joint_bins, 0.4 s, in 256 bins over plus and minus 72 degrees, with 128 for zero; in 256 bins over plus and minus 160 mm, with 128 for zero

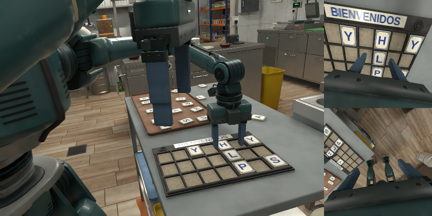R joints 99 21 -67 96 -78 115 -101, 412 -61 302, 0 0 -100, 0 -100 0, 110. L joints 91 52 -104 97 89 -77 156, 475 267 49, 0 -1 -100, 93 36 0, 64. Torso joints 410. Base. Camera 488 -353 404, -29 89 -36, 96 28 -9

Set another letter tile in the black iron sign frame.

128 128 128 128 128 128 128 255 134 153 123 149 125 127 75 148 127 128 128 128
